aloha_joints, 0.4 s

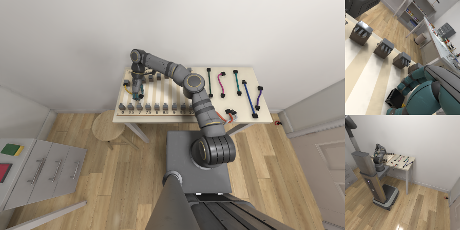R joints -8 84 84 53 -45 93 -96, 392 352 826, 0 0 -100, -92 39 0, 36, tips 12 15 104, 18 64 105, 3 64 105. Torso joints 466. Base. Head 0 66. Camera 0 159 1415, 41 0 -91, 0 -100 0
[-0.135, 1.458, 1.469, 0.927, -0.778, 1.631, -1.674, 0.44, 0.012, 0.015, 0.104, 0.018, 0.064, 0.105, 0.003, 0.064, 0.105, 0.466, 0.000, 0.000, 0.000, -0.001, 1.149]

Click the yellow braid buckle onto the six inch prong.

[-0.134, 1.460, 1.466, 0.928, -0.778, 1.628, -1.675, 0.32, 0.012, 0.020, 0.104, 0.018, 0.059, 0.105, 0.003, 0.058, 0.105, 0.466, 0.000, 0.000, 0.000, -0.001, 1.148]
